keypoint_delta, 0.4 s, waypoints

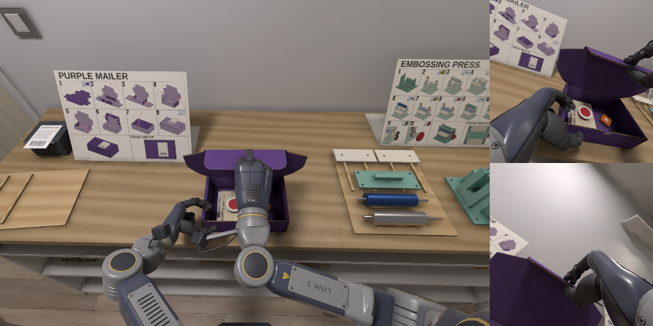R 0 443 369, 0 46 89, 1 -89 46, 5, tips 14 35 123, 23 54 127, 6 55 124, -10 41 57, -22 41 51. L -94 575 296, 77 57 28, 33 1 -94, 48, tips 15 -15 124, 23 -77 125, 7 -80 125, -10 -40 66, -22 -39 59. Base. Head 0 50. Camera 657, 0 77 64, 100 0 0

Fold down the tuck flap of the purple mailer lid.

R500511501500544473500476515t501484501i500528496m500519501r500499506l501499505 L500502500495499513504501486t501487498i500507499m499508499r500500498l501500498 B500501500
